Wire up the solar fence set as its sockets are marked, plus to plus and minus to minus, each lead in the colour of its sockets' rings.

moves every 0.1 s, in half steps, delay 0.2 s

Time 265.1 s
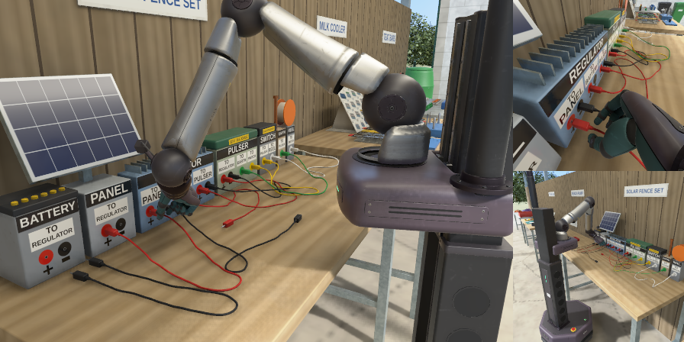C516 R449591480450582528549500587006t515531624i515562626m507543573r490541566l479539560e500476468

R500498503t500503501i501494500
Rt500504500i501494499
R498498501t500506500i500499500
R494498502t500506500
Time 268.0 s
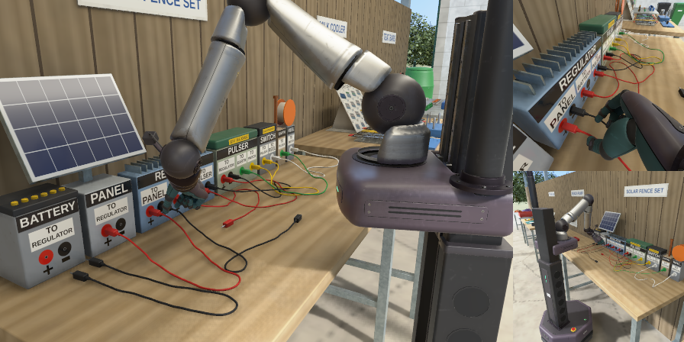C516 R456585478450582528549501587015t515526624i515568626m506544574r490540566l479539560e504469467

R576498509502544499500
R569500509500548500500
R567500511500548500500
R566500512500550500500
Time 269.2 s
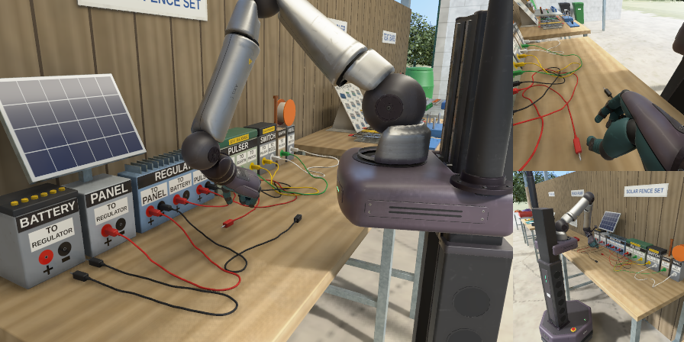C516 R493583483481581555595501532014t515526624i515568626m506544574r490540566l479539560e509467473

R564504513499550498500
R564508513500550500500
R564510513500550500500
R562514514500548500500
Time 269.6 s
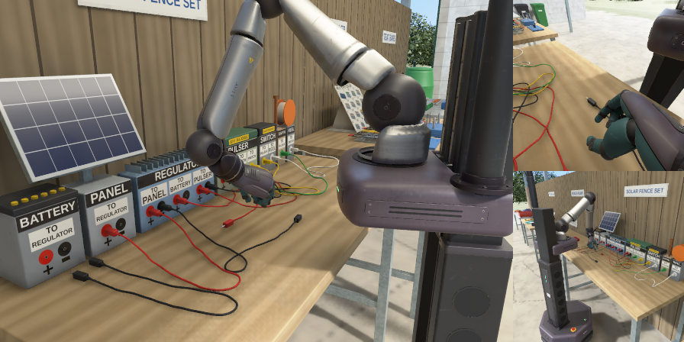C516 R505583486497581558600500504014t515526624i515568626m506544574r490540566l479539560e512466478

R562516514500548500500
R560518514500542500500
R554518513500536500500
R546516510500522500500
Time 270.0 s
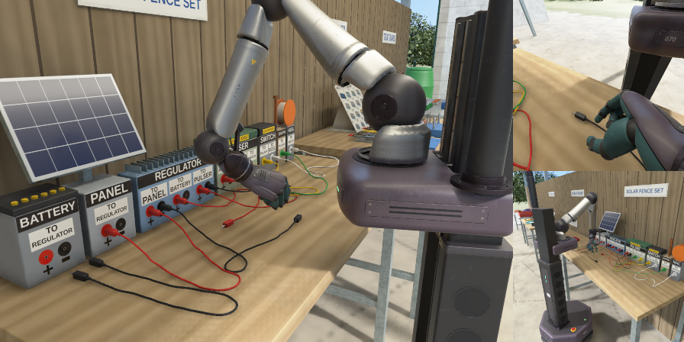C516 R518586488516581556596500472014t515526624i515568626m506544574r490540566l479539560e515467484

R536514507
R524510504
R514504502
hold
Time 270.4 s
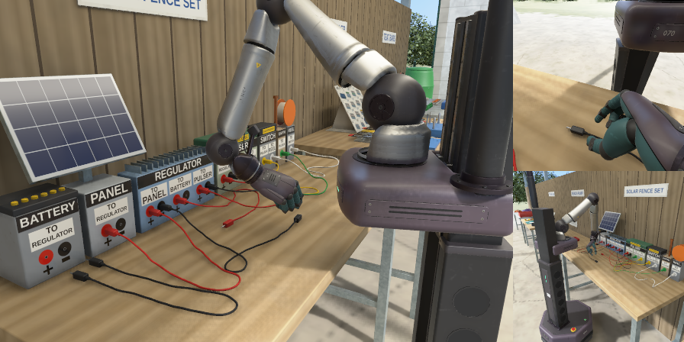C516 R526589490525581553590500457014t515526624i515568626m506544574r490540566l479539560e518469488

hold
hold
R504504512492502503500
R510508525485504507500
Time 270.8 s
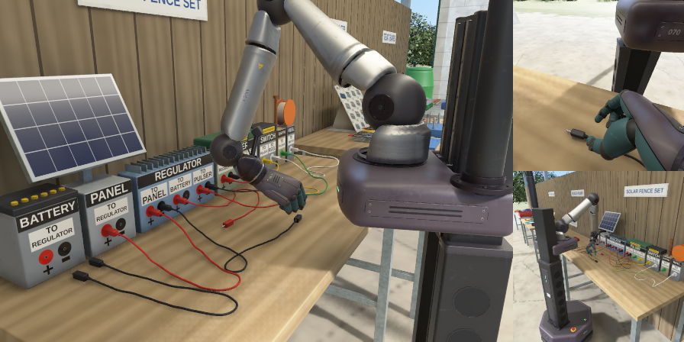C516 R528589490525581553590500457014t515526624i515568626m506544574r490540566l479539560e518469488

R516518543474508513500
R520528551470508516500
R519540543471508515500
R512546528479506512500
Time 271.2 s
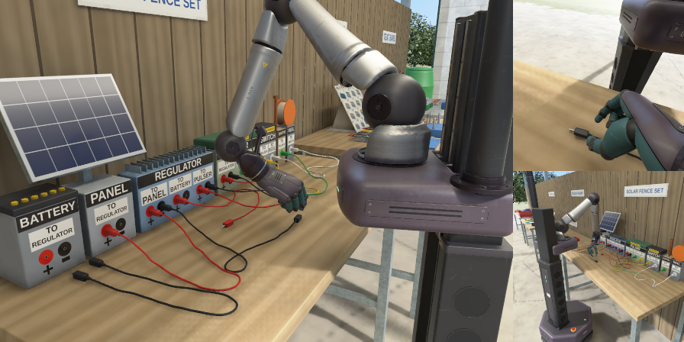C516 R529592494523587544589500454014t515526624i515568626m506544574r490540566l479539560e522468492

R506542513
R504530505
Re500516513
hold
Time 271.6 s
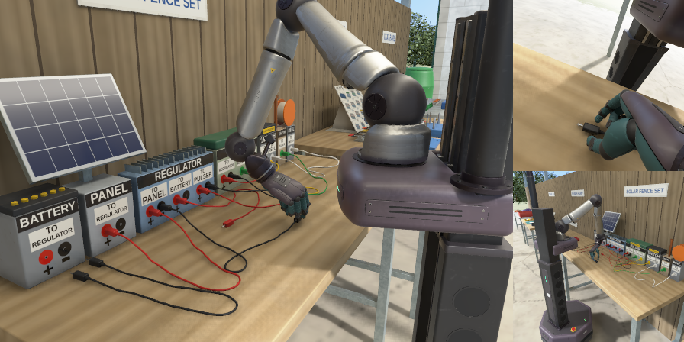C516 R531599499518593533587500451014t515526624i515568626m506544574r490540566l479539560e529472501

R502500499
hold
hold
hold
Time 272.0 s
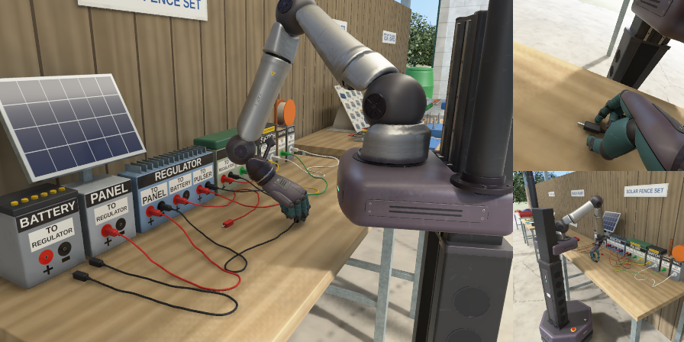C516 R531600499518593533587500451014t515526624i515568626m506544574r490540566l479539560e529474503

hold
hold
R500498497
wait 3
R506500498t500505500i500493500
R510500497
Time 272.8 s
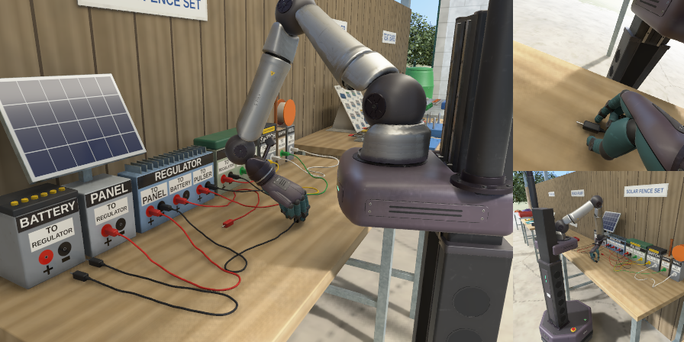C516 R531600499518593533587500451014t515526624i515568626m506544574r490540566l479539560e529474502

R510500497t500505500i500493500
Rt500505500i501493500
Rt500505500i501493500
Rt500501500i501496499
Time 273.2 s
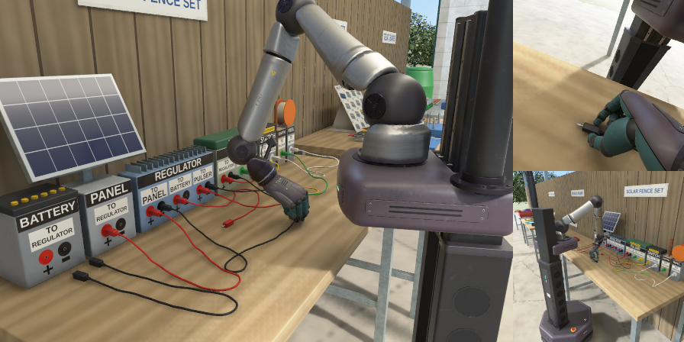C516 R532600498518593533587500451006t515531625i516561626m506544574r490540566l479539560e529473502

Rt500508497i501490496m500500499r500500499l500500499
R502498499t501516494i502484493m501500497r500500497l500500497
R502486499t502522492i503480491
R500470497m500500497r500500497l501500497
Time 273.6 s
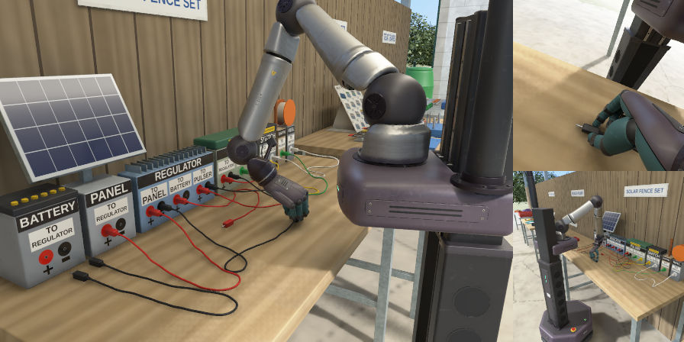C516 R532600498518593533587500451003t515532625i516557626m506544574r490540565l479539559e529473502

R492448493500496500500m500500497r500500497l501501497
R483432488500492500500m500500497r500500497
R467426481501480502500m500500497r500500497l500500498
R456432474503468500500m500500497r500501497l500500498
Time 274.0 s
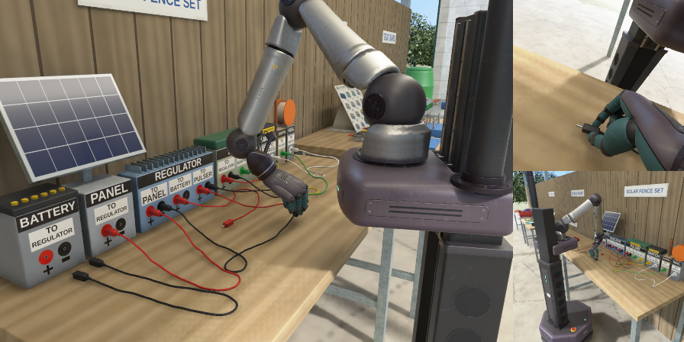C516 R531595498518593533588500452002t515533624i516556625m506544570r490540561l479540555e531470501

R443448466503458500500
R432466462504454499500t503521493m500500497r500501498l500501498
R425482460504454502500
R424492458504454502500m500500497r499501499l500501499
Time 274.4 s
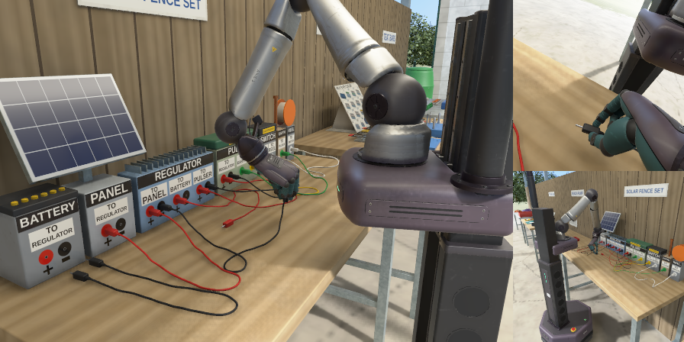C516 R524585494512592536594501466002t515533624i516556625m506544567r490541558l479540553e531462493

R424496458504454502500
R424498458504454502500
R422500457504454502500t503520493m500501499r500501499l500501499
R422500460504456502500
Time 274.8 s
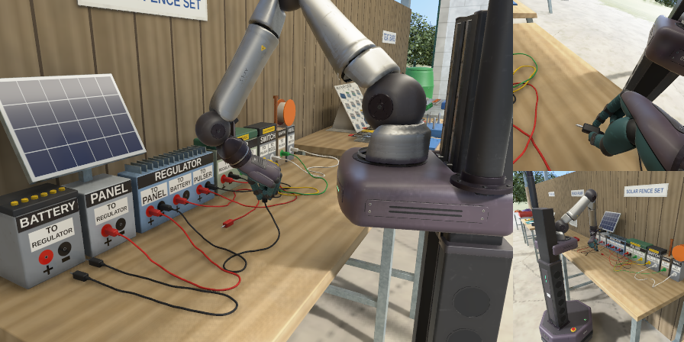C516 R510582488501592540600502493002t515533624i516556626m507544563r490541557l478541551e523462486

R422500460504454502500
R422500460504454502500
R422498460504454502500
R422498460504454502500
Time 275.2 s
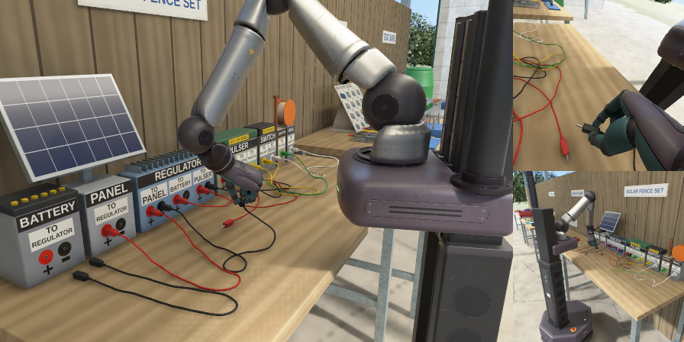C516 R494583480488591541597502523002t515533624i516556626m507545563r490542556l478542551e515464479

R423500461504454502500
R423500461504454502500
R423500461504456502500
R423498461504456502500
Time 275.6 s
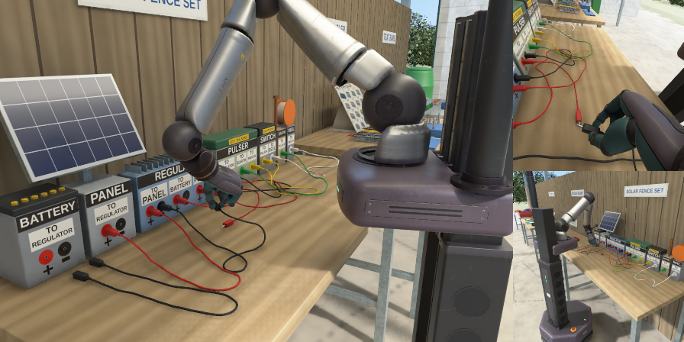C516 R480583473477590538587502549002t515533624i516556626m507545563r490542556l478542551e509467473

R423498461504454502500
R422498463504454502500e480516475
R422500463504454502500
R422502463504456502500
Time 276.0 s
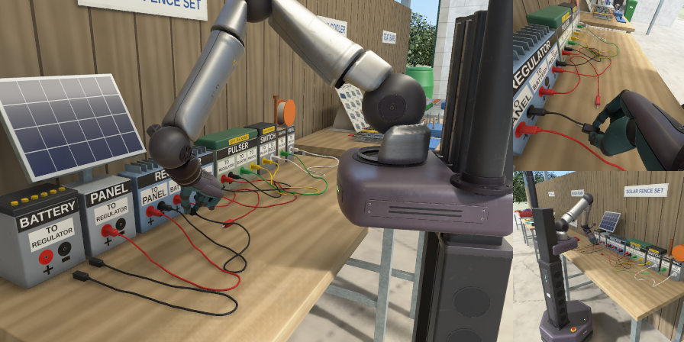C516 R466582466467589532571501570002t515533624i516556626m507545563r490542556l478542551e504469467

R410508461503468500500t504521492i503481492r500501500
R402516463501482502500
R408534481
R426548503
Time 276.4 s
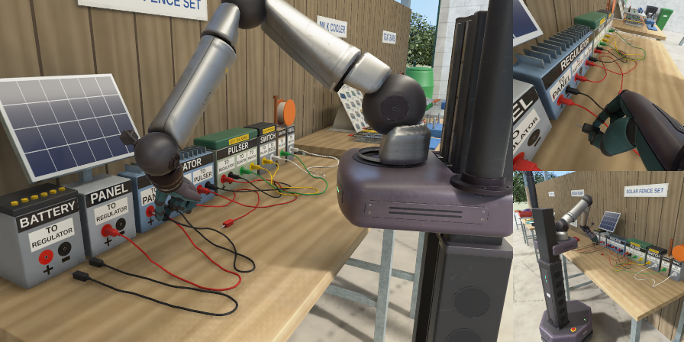C516 R451583459460588526553500585002t515533624i516556626m507545563r490543556l478542551e501473462

R448542515
R465524520
R482508512
R493500508
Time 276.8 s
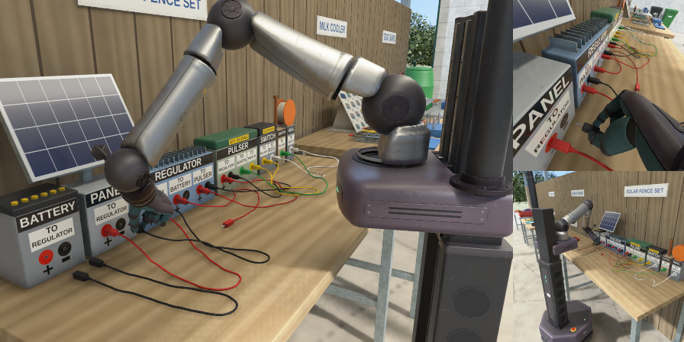C516 R439590458459588525552499585002t516534624i516557626m507545563r490543556l478542551e494483459

hold
hold
hold
hold
hold
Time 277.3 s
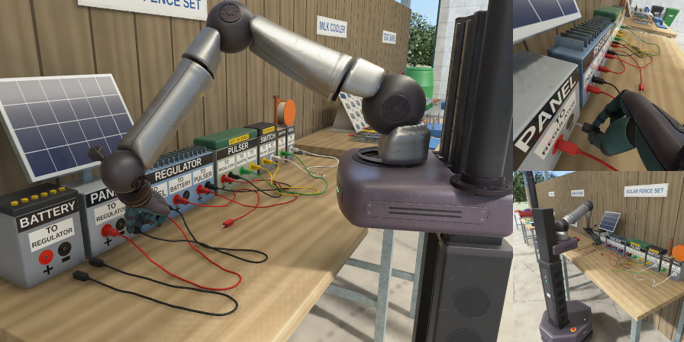C516 R437591460459588525552500585002t516534624i516557626m507545563r490543556l478542551e493484459

R504498502
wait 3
R498496504495502494500
R494494505493502488500
R495494507490502485500
R497494505493502488500
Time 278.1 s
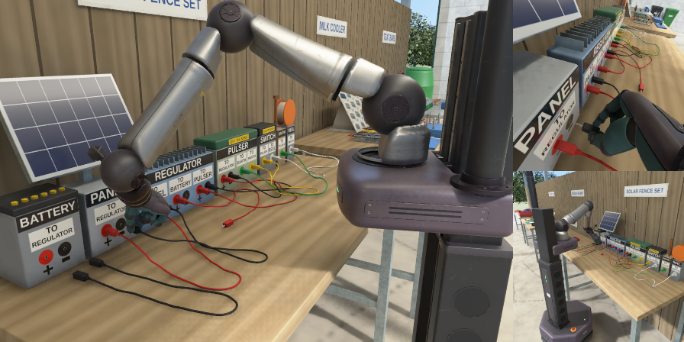C516 R437591460461589524553500585002t516534624i516557626m507545563r490543556l478542551e493484460

hold
R500496500498500497500t502520493
R501498502499500498500
hold
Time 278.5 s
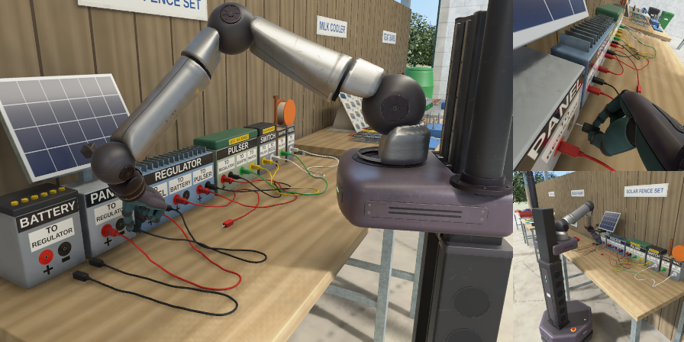C516 R436590460467592521553500585002t516534624i516557626m507545563r490543556l478542551e494485462

hold
hold
R498498501498502497500
R494496505497504492500
R489496506
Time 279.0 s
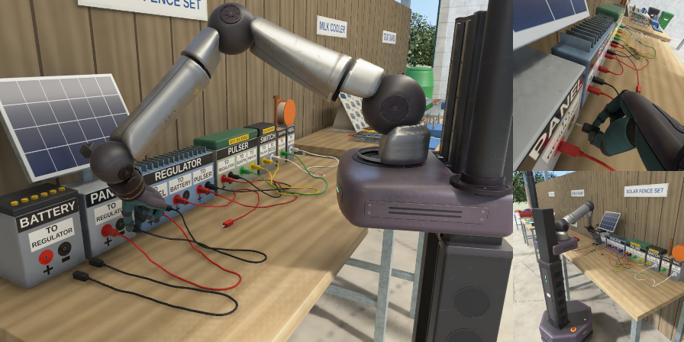C516 R436590460467592521553500585002t516534624i516557626m507545563r490543556l478542551e494485462

R489498509
R491498507
R493498508
R495498507
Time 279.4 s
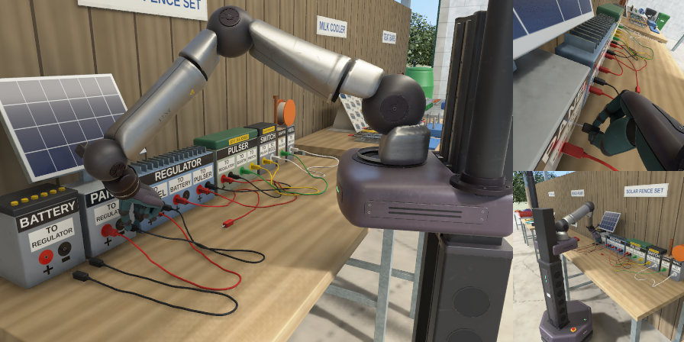C516 R434590461471594520555499584002t516534624i516557626m507545563r490543556l478542551e493486462

hold
hold
hold
R495498504t504526489i505474488
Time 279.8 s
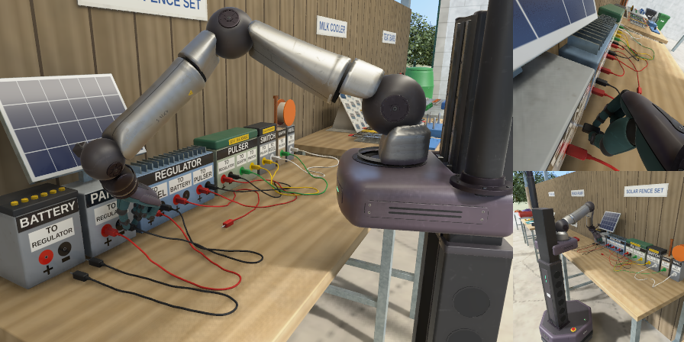C516 R433590462471594520555499584002t515534624i516557626m507545563r490543556l478542551e493487462

R491498505t504528488i505473487
R488498507t505528488
R483498508
R480498511
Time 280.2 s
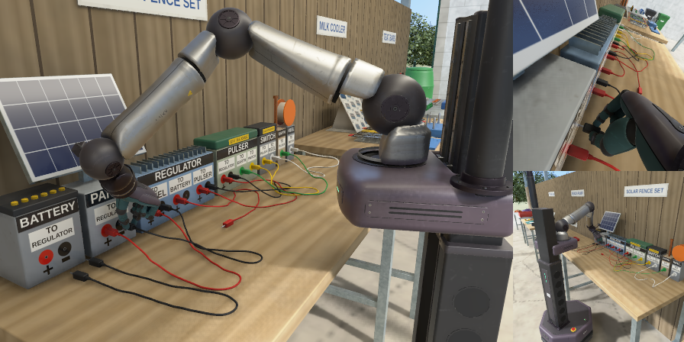C516 R433590462471594520555499584001t514535624i516557626m507545563r490543556l478542551e493487462

R480498511
R479498512
R479498512500500503500
hold
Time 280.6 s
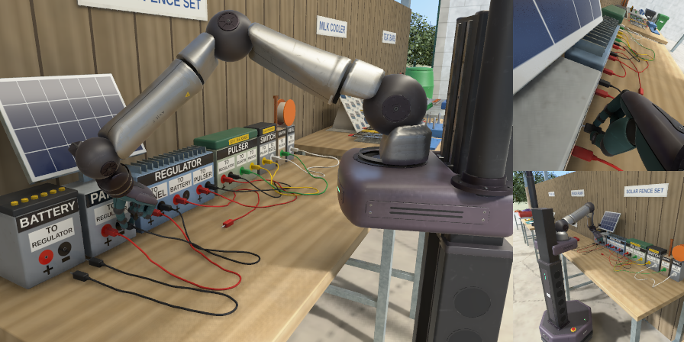C516 R431590463472594520555499583001t513535624i516558626m507545563r490543556l478542551e492488462

Rt508525490i506470486
R486500508
hold
hold
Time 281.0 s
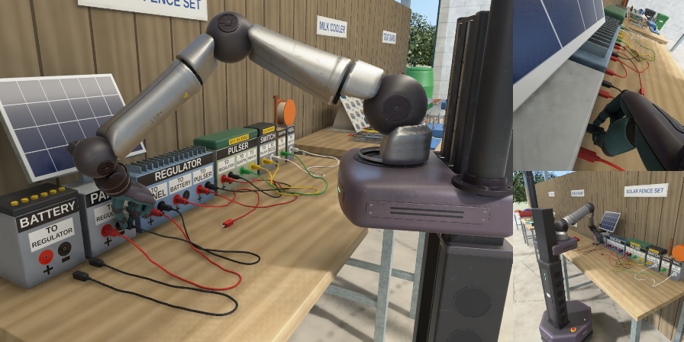C516 R430589463472594520555499583000t509536623i516558626m507545563r490543556l478542551e492489462

hold
R494500505
R497502502
hold
R495502504
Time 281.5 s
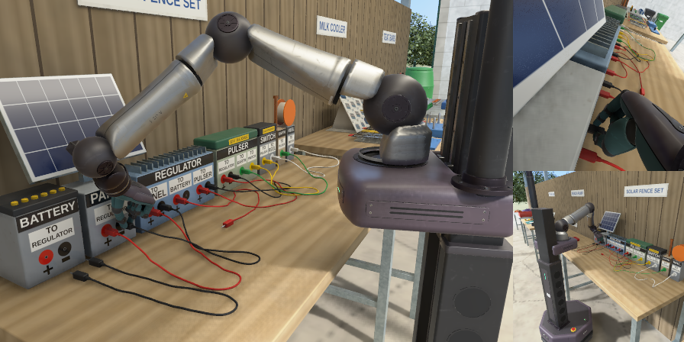C516 R430589463472594520556499583000t508537623i516558626m507545563r490543556l478542551e492489462

R494500505
R491500505
hold
R491500505
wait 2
R495500504
R500502503
hold
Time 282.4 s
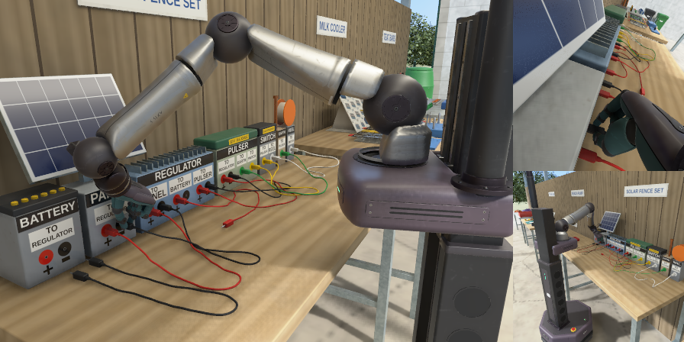C516 R430590464472594520556499583000t508537623i516558626m507545563r490543556l478542551e492489462

R497502505
R494502505
R491500507
hold
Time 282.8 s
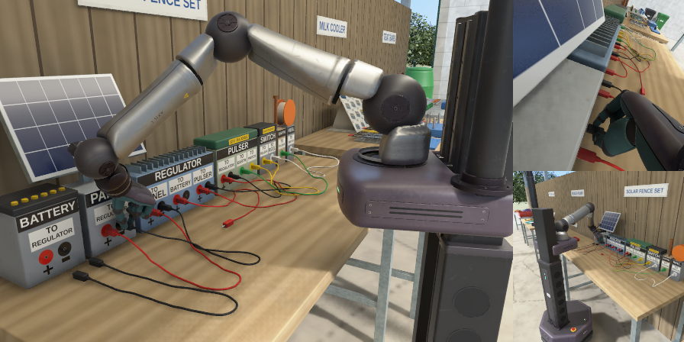C516 R430590464471594520555499583000t509536623i516558626m507545563r490543556l478542551e492489462

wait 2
R495502504
R498502501
R497504502
hold
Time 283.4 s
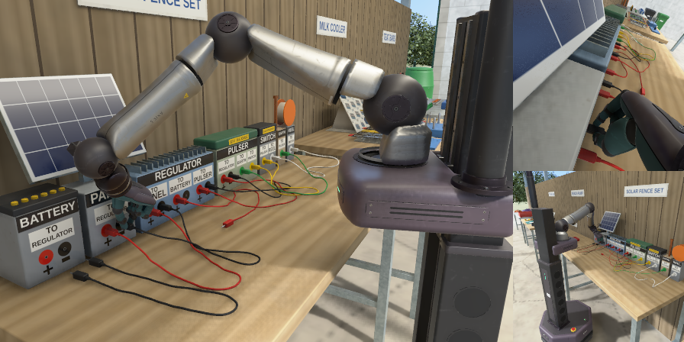C516 R430590464472594520555499583000t508536623i516558626m507545563r490543556l478542551e492489462

R492504506
R491502507
hold
hold
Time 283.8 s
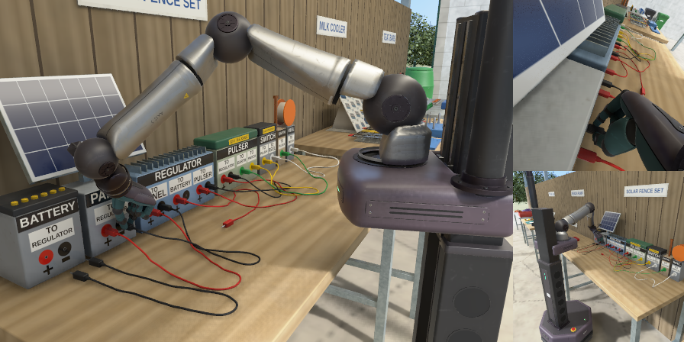C516 R430590464471594520555499583000t508536623i516558626m507545563r490543556l478542551e492489462

R494502505t506519493i504477490
R495502504t502507498i501492497
R497500502t500499500i499501500
R503500500502498503500t501496500i499503500
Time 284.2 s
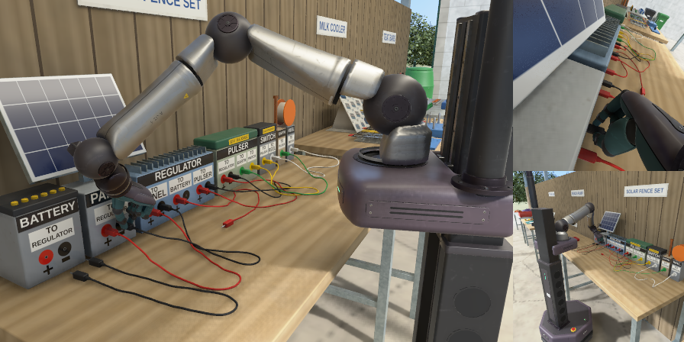C516 R430590464472594520555499583000t508536623i517558626m507545563r490543556l478542551e492489462

R519502492507496512500t501495500i499504500
R536504481514492524500t504492501i499507499m500499505r500498503l500498504
R546504474519490533500t505495501i499505499m500499504r500498506l500499503
R547506473517490535500t505498501i500502499m500499507r500498506l501498505
